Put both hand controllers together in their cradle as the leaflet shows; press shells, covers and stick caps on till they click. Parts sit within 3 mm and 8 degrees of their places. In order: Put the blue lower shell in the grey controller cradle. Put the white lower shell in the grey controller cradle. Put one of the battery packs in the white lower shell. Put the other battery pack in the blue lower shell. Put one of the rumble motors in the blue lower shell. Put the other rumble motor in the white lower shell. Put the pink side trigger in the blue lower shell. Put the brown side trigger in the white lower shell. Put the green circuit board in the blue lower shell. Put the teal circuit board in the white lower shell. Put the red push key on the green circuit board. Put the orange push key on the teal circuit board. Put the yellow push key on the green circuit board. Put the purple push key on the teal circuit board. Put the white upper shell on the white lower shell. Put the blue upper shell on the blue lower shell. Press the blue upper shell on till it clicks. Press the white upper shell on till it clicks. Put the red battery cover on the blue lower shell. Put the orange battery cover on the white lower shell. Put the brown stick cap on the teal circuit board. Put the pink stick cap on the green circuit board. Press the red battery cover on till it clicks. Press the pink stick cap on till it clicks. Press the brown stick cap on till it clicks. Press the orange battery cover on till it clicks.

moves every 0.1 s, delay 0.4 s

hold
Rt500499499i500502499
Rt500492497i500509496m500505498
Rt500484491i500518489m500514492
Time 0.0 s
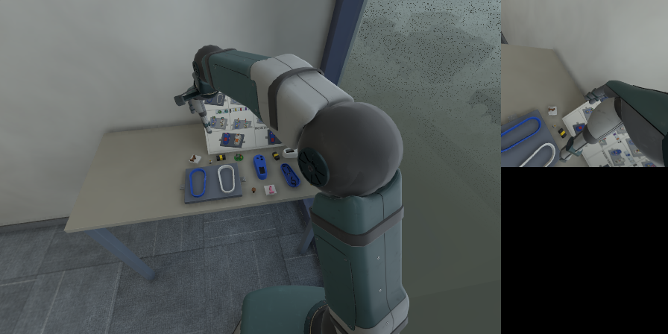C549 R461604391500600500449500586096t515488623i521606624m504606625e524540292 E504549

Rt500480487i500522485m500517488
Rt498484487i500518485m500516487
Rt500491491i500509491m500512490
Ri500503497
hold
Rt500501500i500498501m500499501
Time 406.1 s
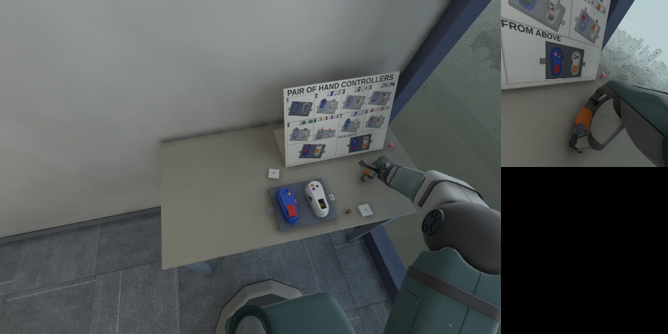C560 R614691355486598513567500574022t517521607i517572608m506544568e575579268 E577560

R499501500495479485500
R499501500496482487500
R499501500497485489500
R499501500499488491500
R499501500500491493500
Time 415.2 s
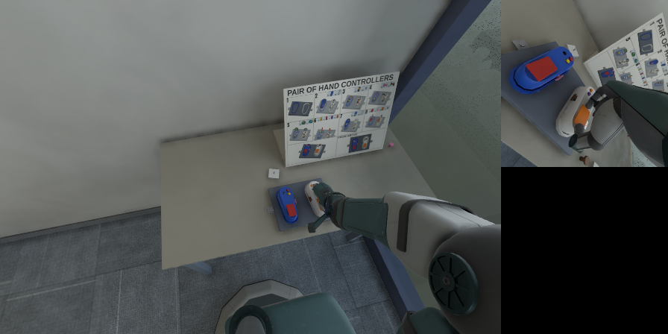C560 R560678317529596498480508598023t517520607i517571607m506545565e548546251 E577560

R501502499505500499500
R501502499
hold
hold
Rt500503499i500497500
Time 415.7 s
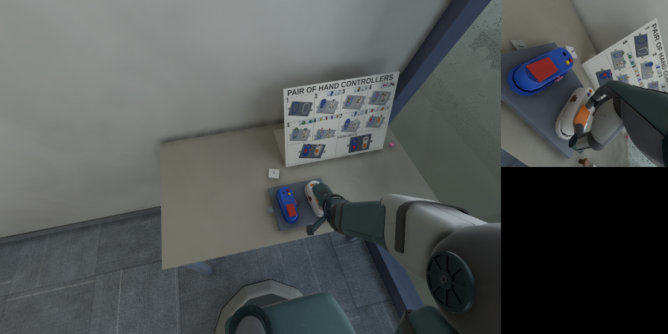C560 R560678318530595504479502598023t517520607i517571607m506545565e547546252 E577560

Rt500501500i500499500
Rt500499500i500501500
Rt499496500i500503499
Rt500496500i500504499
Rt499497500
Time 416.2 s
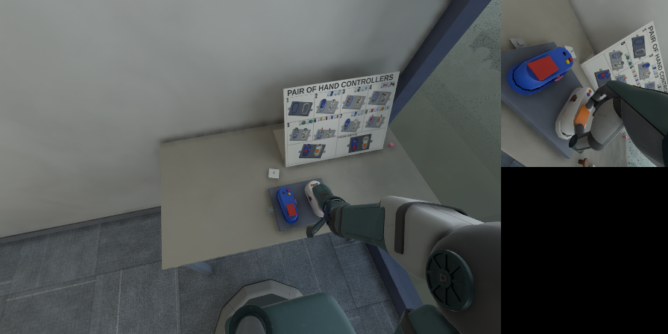C560 R560678318530595506479500598023t517520607i517571607m506545565e548546252 E577560

Rt500498500i500501500
hold
Rt501499501
hold
hold
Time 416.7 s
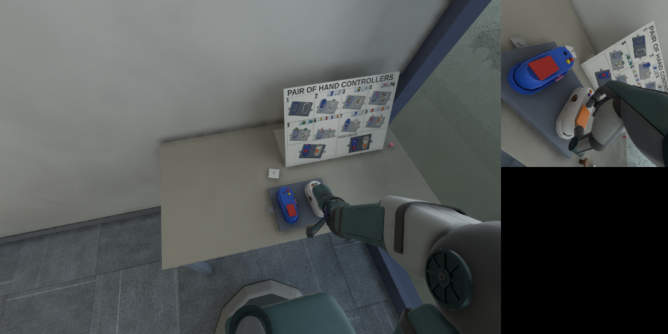C560 R560679318530595506479501598029t515516607i517575607m506545565e548547252 E577560

R500487499
R500476499
R500481499t500501499i499501501m500499503
R500493500m500499506
Rm500499507
Rt500501499m500500505
Rt500501500m500500503
Rt500499504i499503506
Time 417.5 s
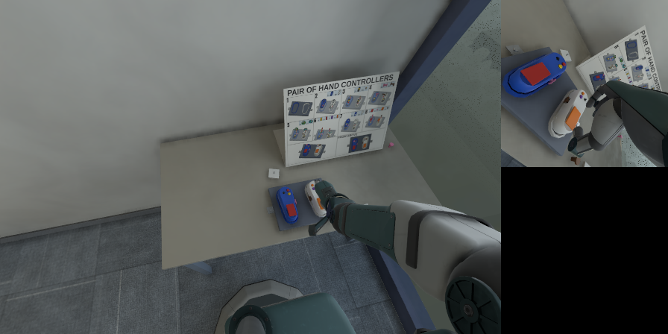C560 R560672318530595506479500598029t516516608i516575607m506544566e547543247 E577560

Rt501491512i498512514
Rt501481516i499522515m500500501
Rt499475511i501523508
Rt499481504
Rt499490500i501506500
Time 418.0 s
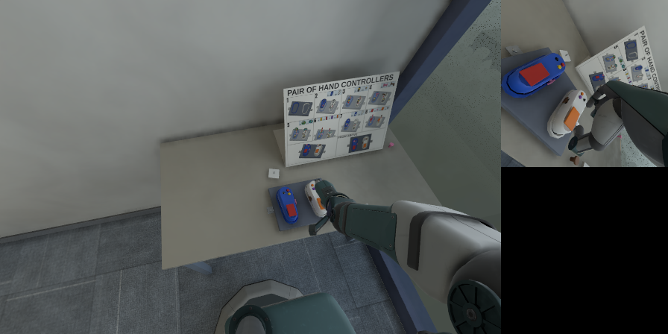C560 R560672318530595506479501598029t516517608i516577610m506543573e547542246 E577560

Rt499496499
hold
hold
R507493499501502500500t500512502i500494502
R517488497501504500500t500518502i500489502
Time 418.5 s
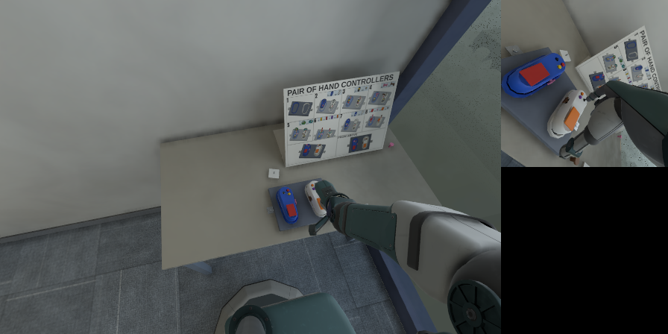C560 R560672318530595506479501598070t516489623i515605624m506543574e547542246 E577560

R534490494502509500500t500516501i500489501
R548497492502512500500t500511500i500489500
R549510492502512500500t500512500i500490500
R541522493502510500500t500514500i500489500
R525527495502506499500t500513500i500489500
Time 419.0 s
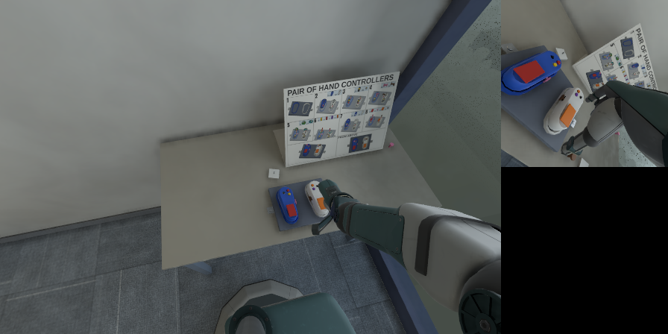C560 R564669317530595506482500598058t516498625i515599626m506543574e548541244 E577560

R510526497t500510500i500490500
R503516499t500508500i500488500
Rt500502500i500489500
Rt500502500i500494500
Rt500503499i500497499
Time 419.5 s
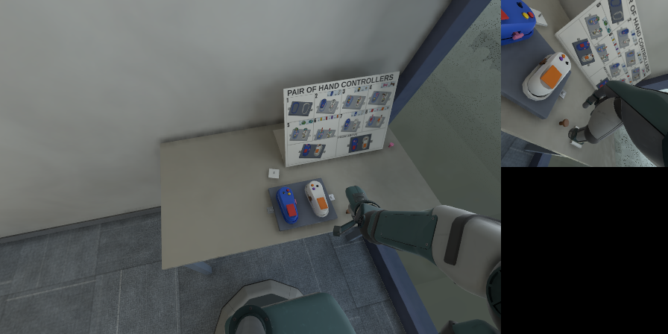C560 R584676314531595504501496600029t515519625i516581626m506543574e557546248 E577560

R500501500t500504500i500496500
R500507500t500503499i500495499m500500499
R499513500t500503499i500495499m500500497
R499512500t500502500i500498500m499500500
R500507499t500503500i500498500m500500499
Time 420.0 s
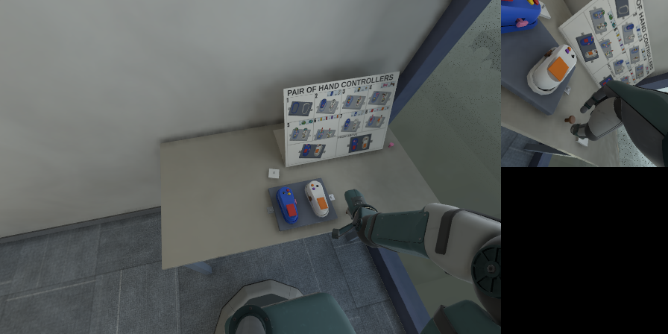C560 R585680313531595504501496600015t515526625i516568626m506543574e559549251 E577560

R500504499t499498500i499502500m500500502
Rt499498500i499502500
R500501500
Rt500504500i500497500
hold
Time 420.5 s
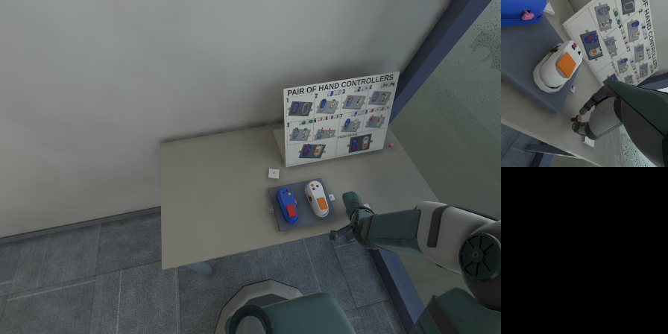C560 R585684313531595504501496600008t516530624i516563625m506543573e560552254 E577560

Ri500496500
Rt500503500i500496500
Rt500503500i501496500
Rt500501499i500498499
Rt500503499i500497499m500500497
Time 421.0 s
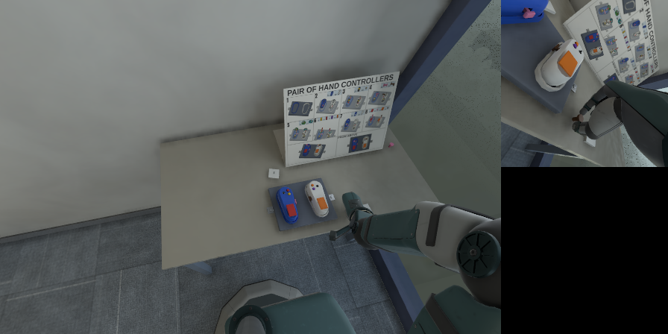C560 R585685313531595504501496600006t515532624i515562625m506543574e560552255 E577560

Rt500504499i500496499
Rm500500497
Rm500500497
Rm500500497
R500498500
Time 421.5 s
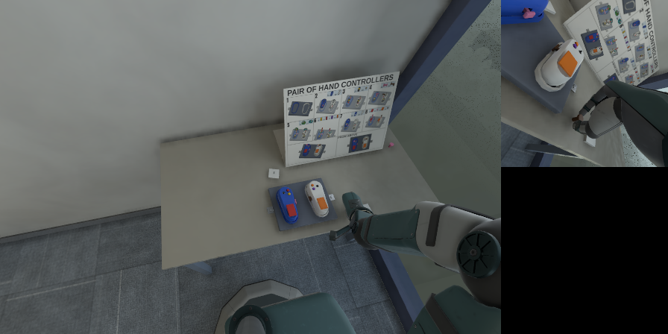C560 R585685313531595504501496600005t515532624i516560625m506543574e560552255 E577560

R500490500
R500480500
R499466500
R496457503500499500500
R484461512500496500500
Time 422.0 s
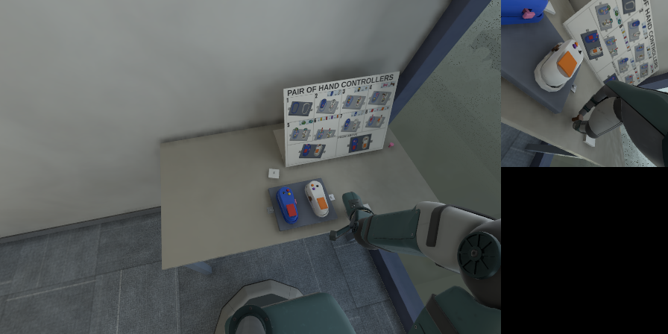C560 R584684313531595504501496600004t515533624i516560625m507544569e560552254 E577560

R471471522499492500500
R463484529499490500500
R459495531500489500500
R458502531500490500500
R462505528500491500500
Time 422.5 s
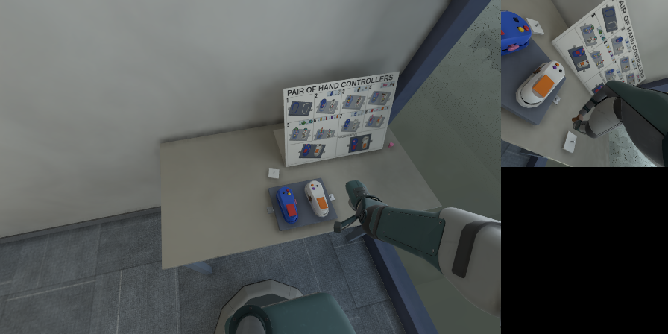C560 R580666317531595505496496600004t515533624i516560625m507544569e554542243 E577560

R473511519500494500500
R485515510500497500500
R493510504
hold
R499500499
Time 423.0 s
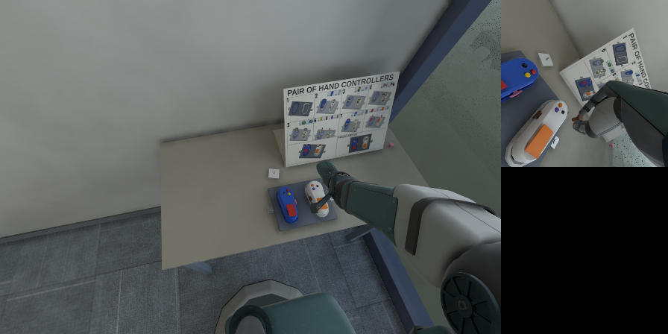C560 R560665332530595510478497597004t515533624i516560625m507544569e547543247 E577560

hold
R500501500
R500503500
R500505499500499499500
R501504499
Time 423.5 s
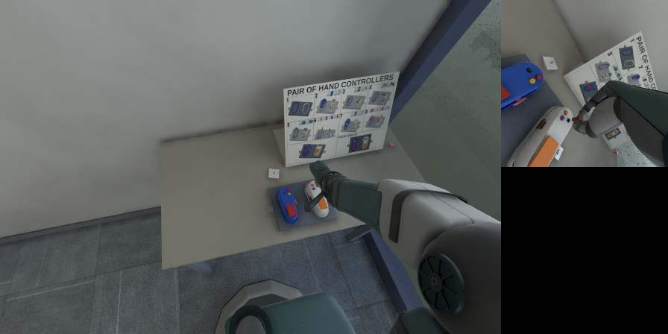C560 R558669334530595510476497597004t515533624i516560625m507544569e545546251 E577560

R500503500
R500503500
R500504500
hold
hold
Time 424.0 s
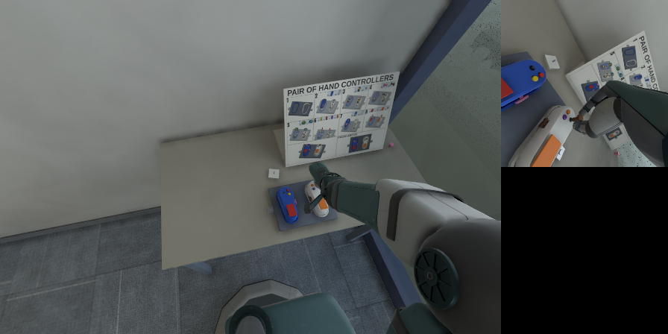C560 R558670334530595511475497597004t515533624i516560625m507544569e546547253 E577560

hold
R500501500
hold
hold
hold
R500502499
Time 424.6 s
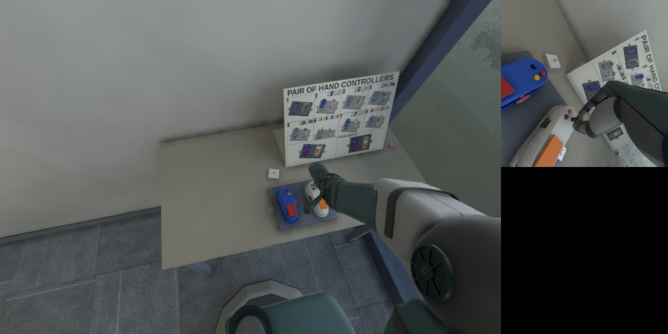C560 R558672334530595511475497597004t515533624i516560625m507544569e546548253 E577560

R500503499
R500502500t501504499m500500499
hold
R500500500
hold
Rt500503499i500497499
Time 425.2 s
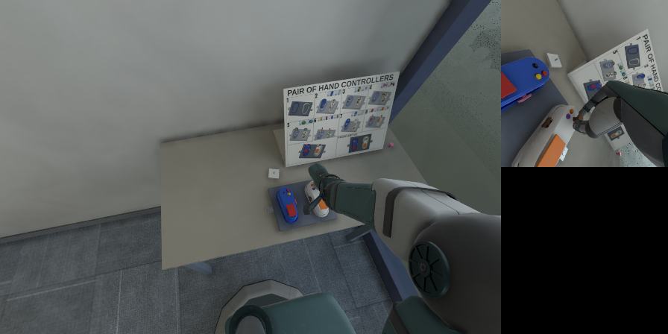C560 R558673334530595511475497597004t515533624i516560625m507544569e546548254 E577560

Rt500501500i500499500
Rt500499500i500501500
Rt500497500i500503500
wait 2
Ri500502500m500500502
Rm500501503
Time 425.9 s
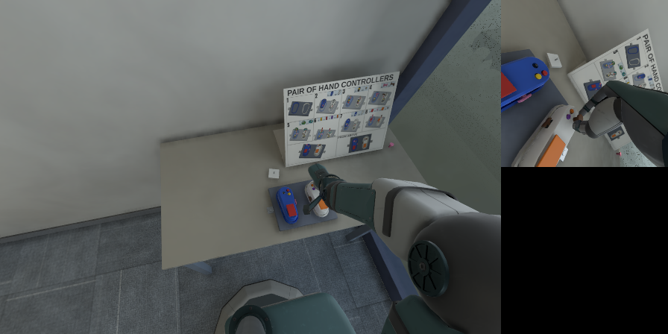C560 R558673334530595511475497597005t515532624i515561626m507544568e546548254 E577560

Rm500501503
Rm500500502
Rm500500502
R500498500m500500502
R500488500
R503478501500501500500m500500502
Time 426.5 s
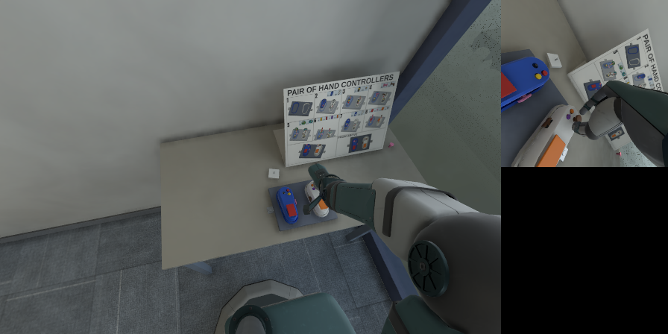C560 R558673334530595511475497597010t515530624i516564626m507544571e546548254 E577560

R517476511500504501500
R533479523500507501500t500497500i500503500
R544489531500508501500
R548498533500509501500
R549505533501508500500
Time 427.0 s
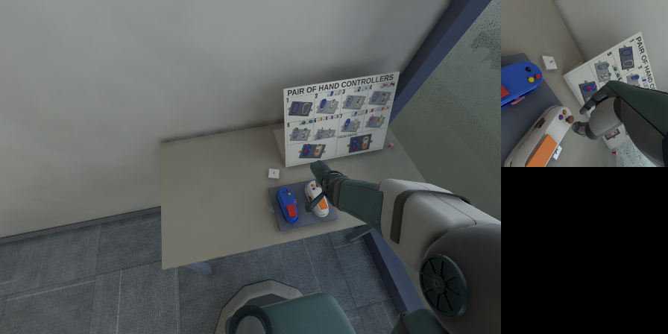C560 R559667335530595510477497597010t515530624i516564626m507544574e546546251 E577560

R546509530501507500500t500499500i499500500
R537510523501506500500
R526508517501504500500
R514504509
hold
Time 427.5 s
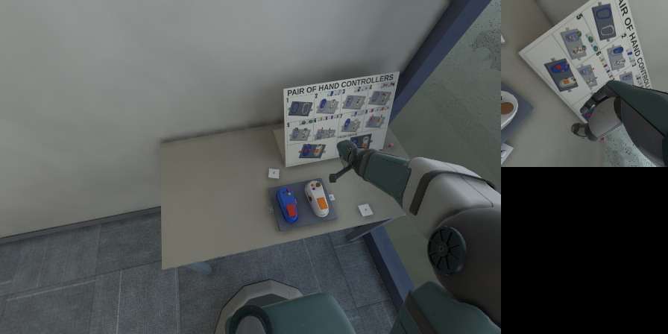C560 R582664351530595506491497600014t515527624i516567626m507544574e554552257 E577560

hold
hold
B501500500
B510500500
B525500500
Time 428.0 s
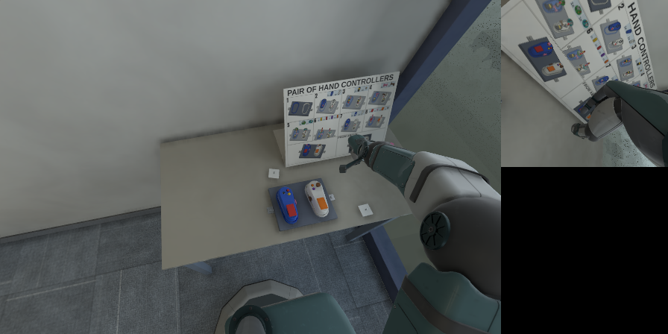C560 R592667357530595505496496600014t515526624i515567626m507544574e559560262 E577560

R503501500 B538500500
B542500500
B535500501
B520500501
hold
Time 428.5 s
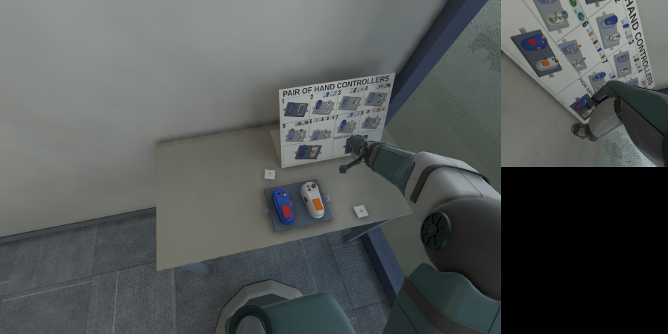C560 R592666357530595505496496600014t515526624i515567626m507544574e558560262 E577560

hold
hold
hold
hold
hold
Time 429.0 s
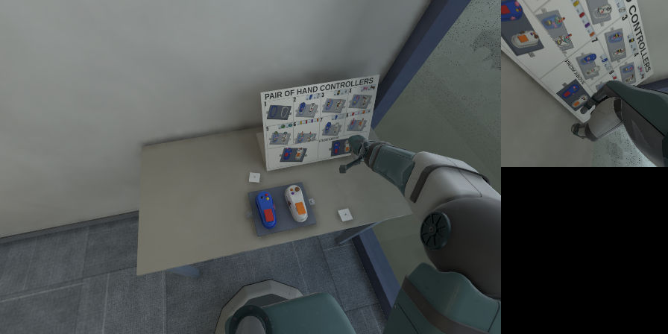C560 R592667357530595505496496600014t515526624i515567626m507544574e560560262 E577560

R508497505500501500500
R518495512500502500500
R529492519500504501500
R537490525500505501500
R542492528500505501500
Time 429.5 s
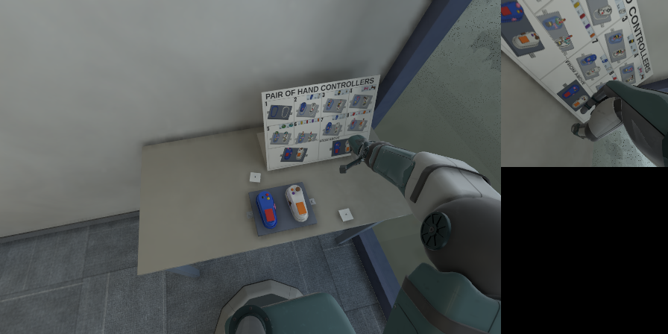C560 R592667358530595505497496600014t515526624i515567626m507544574e559560262 E577560

R545496530501505500500
R546503531501505500500
R543512528501505500500
R530526519501504500500
R516537510501502500500
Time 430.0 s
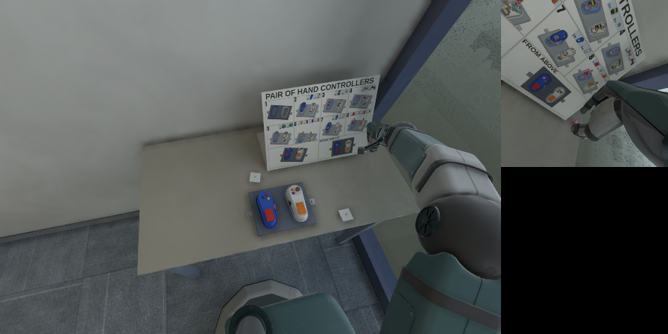C560 R610663370529596502505497600014t515526624i515567626m507544574e566569267 E577560

R507535504
R503527501
R500514500
R500504500
hold
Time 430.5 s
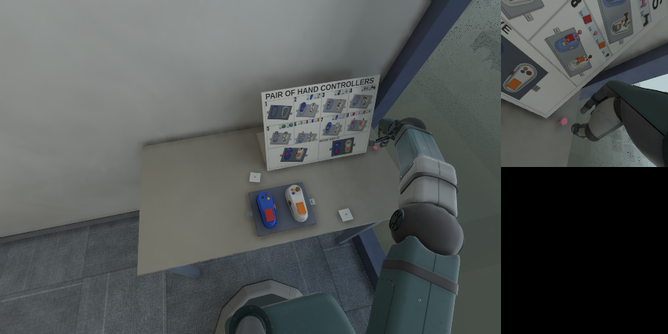C560 R626675380528596500511496599014t515526624i515567626m507544574e575597275 E577560

R500500500
R500501500i500499500
R499507500t500504500i501495499m500499499
R500512500t500502500i500498500m500499500
R500511500t500503499i500496499m500500499
R500507499t500499500i500501500m499500501
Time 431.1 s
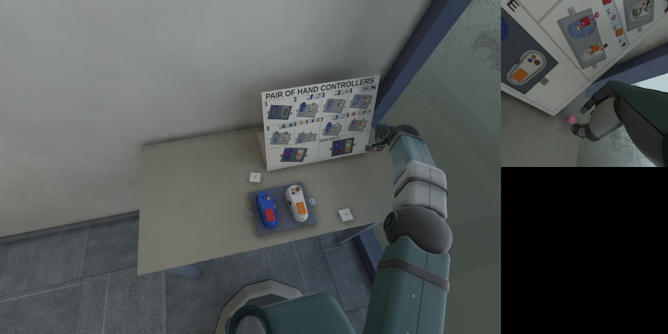C560 R627680381528596501511496599014t515526624i515567626m507544574e575603275 E577560

R500504499t500500501
R500503500
hold
hold
Rt500506499i500497500
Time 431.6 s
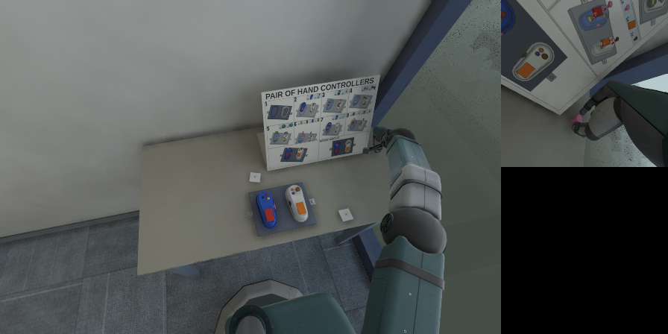C560 R626684381528596501511496599009t515529624i515563625m506543574e575606276 E577560

hold
Rt500506500i500496501
Ri500496500
Rt500500499i500498499m500500499
Rt500502498i500497498m500500497
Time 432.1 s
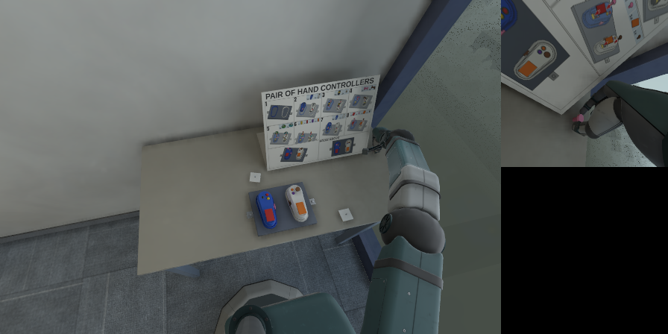C560 R626685381528596501511496599007t515532624i516563625m506543575e575607276 E577560

hold
Rt500506499i500496499m500500497
Rm500500497
Rm500500497
Rm500500497
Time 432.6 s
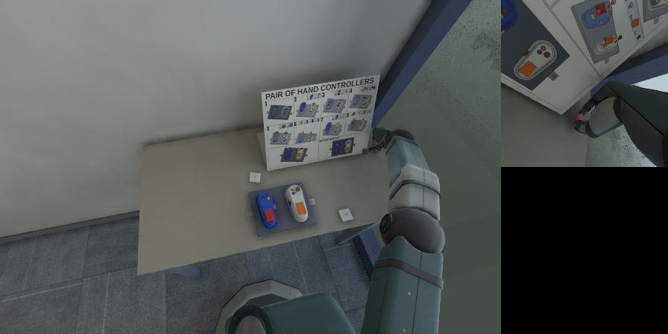C560 R626685381528596501511496599004t515533624i516561625m506544573e575607276 E577560

R500498500
R500488500
R499475499
R495462497
R488455494500499500500
R473461486500497500500
R458473479499496500500
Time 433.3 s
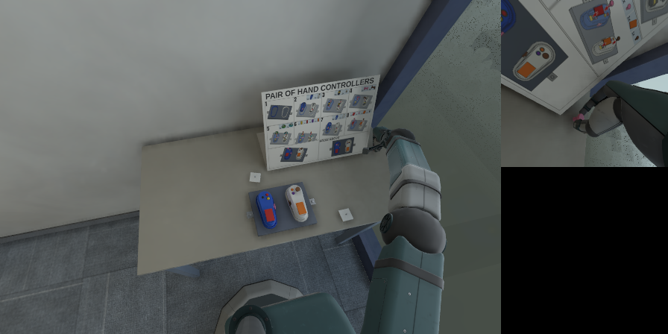C560 R626683381528596501511496599003t515534624i515561625m506544568e575605275 E577560

R450484475499495501500
R448491474499494501500
R446495474499493500500
R445496474499493500500
R446498474499493501500
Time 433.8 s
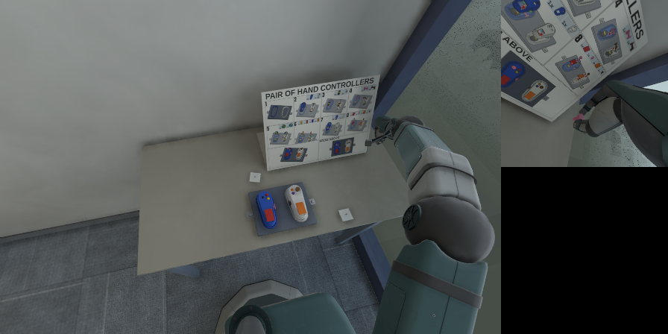C560 R615664375529596503507495600003t515534624i515561625m506544568e569579271 E577560

R446499474499493501500
R446500474499492500500
R445500474499492500500
R445500474499491500500
R445501474499491500500
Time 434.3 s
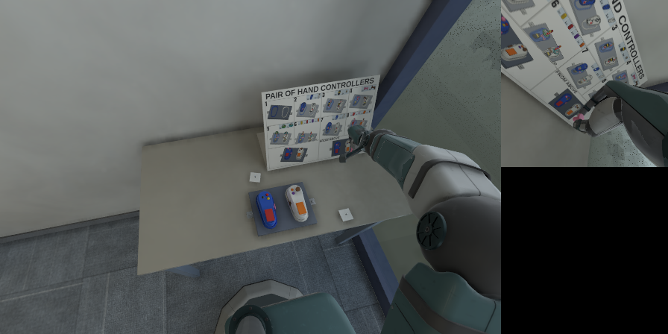C560 R587661361528596506495496600003t515534624i515561625m506544568e557558262 E577560

R445502474499491501500
R445502474499490501500
R445502475500489500500
R445503474500489500500
R444504474499489500500
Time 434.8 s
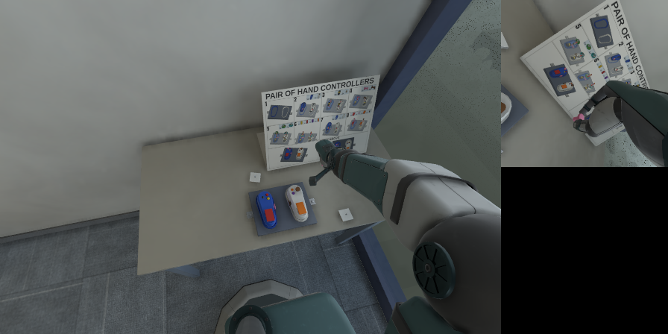C560 R559661347527596509479496598003t515534624i515561625m506544568e545547253 E577560

R445504474499488500500
R447505475500488500500
R452507477500490501500
R466513485499493501500
R481517492499496500500
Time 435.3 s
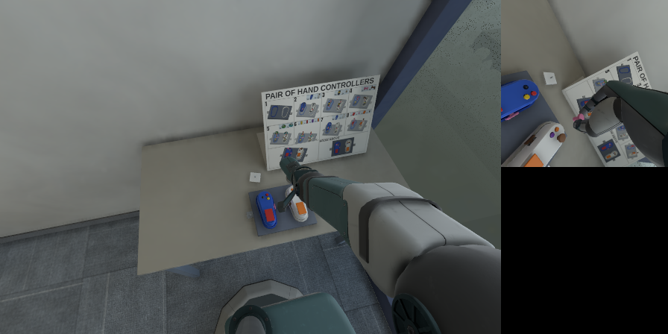C560 R530662333525596514460497592003t515534624i515561625m506544568e535542246 E577560

R491513497
hold
R498500499
hold
hold
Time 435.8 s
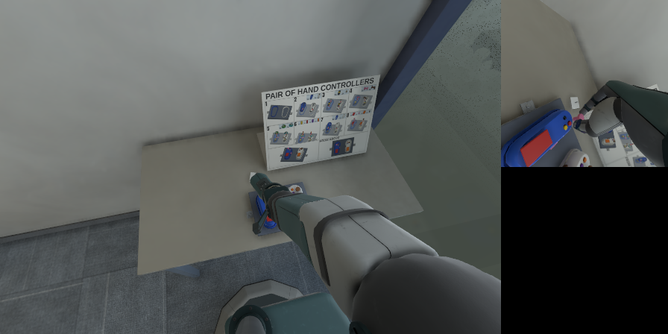C560 R511667323522596518446497584003t515534624i515561625m506544568e528542246 E577560

R500503499501500501500
R500505499501501501500
R500505499
R500503500
R500503500
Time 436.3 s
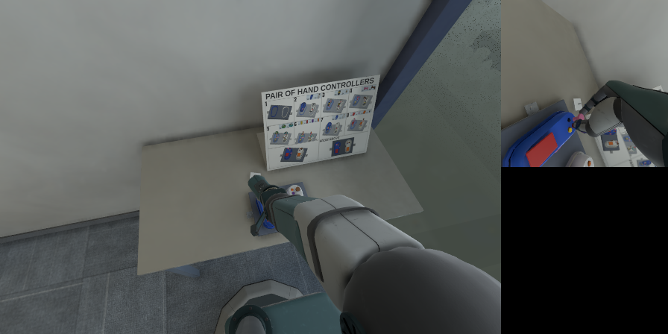C560 R509669323522596518446497584003t515534624i515561625m506544568e527543246 E577560

R500504500
hold
hold
hold
hold
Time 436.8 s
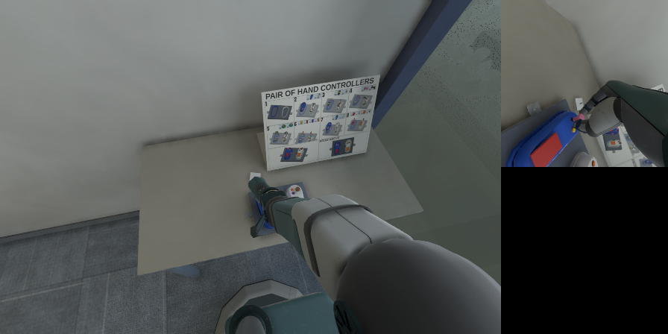C560 R509671323521596518446496584003t515534624i515561625m506544568e527544248 E577560

R500500500
R500501500
hold
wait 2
R500502500
R500503500
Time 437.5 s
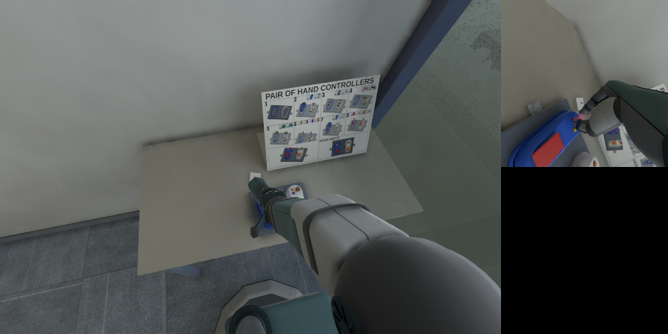C560 R509672322521596518446496584003t515534624i515561625m506544568e526544249 E577560

R500502500
hold
hold
Rt500502500i500498500
Rt499500500i500499500
